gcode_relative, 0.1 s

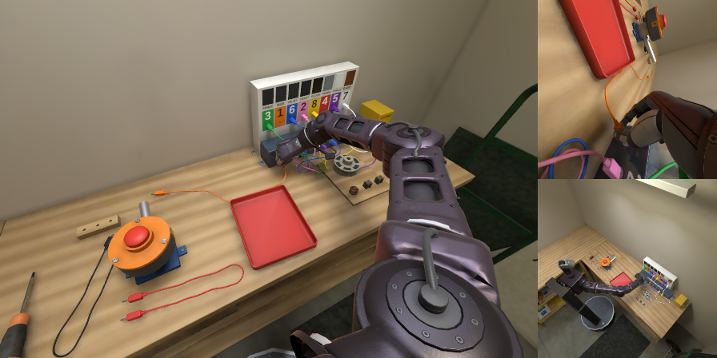R 536 -424 43, 48 -9 -88, 18 98 0, 1, tips 18 29 104, 16 49 105, 5 38 53, -8 36 47, -18 36 42. Base. Head -37 46. Camera 113 -51 546, 56 -42 -72, -60 -80 0

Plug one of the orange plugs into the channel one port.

G91 G1 X0.0 Y0.0 Z0.0 A0.0 B0.0 C0.0 S0.0
